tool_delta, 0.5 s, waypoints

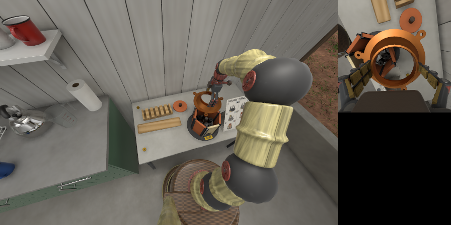R 299 663 544, 0 100 1, 0 -1 100, 127. Base. Camera 924, 0 84 54, 100 0 0

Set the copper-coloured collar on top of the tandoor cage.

R501409502501500501487 B500500500
